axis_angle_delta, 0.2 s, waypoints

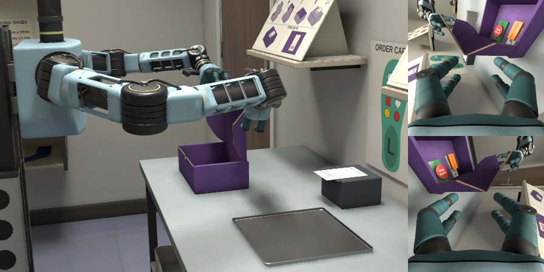R 560 -167 1028, 10 89 -44, 21 42 89, 59, tips 18 -38 131, 19 38 131, -19 38 131, -19 -38 131. L 561 163 1027, 10 -89 -44, -21 42 -88, 60, tips 19 38 131, 19 -38 131, -19 -38 131, -19 38 131. Base. Camera 120 -1535 1326, 22 95 -24, 97 -23 -3

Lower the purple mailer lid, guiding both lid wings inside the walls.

right position: 0.3 1.5 0.0; rotation: 0.32 0.77 -0.56 2.6; gripper: 5.9; thumb: 0.0 0.0 0.0; index: 0.0 0.0 0.0; middle: 0.0 0.0 0.0; ring: 0.0 0.1 0.0
left position: 0.1 -1.6 0.0; rotation: -0.33 0.74 0.59 2.6; gripper: 5.9; thumb: 0.0 0.0 0.0; index: 0.0 0.0 0.0; middle: 0.0 0.0 0.0; ring: 0.0 0.0 0.0
base: 0.0 0.0 0.0
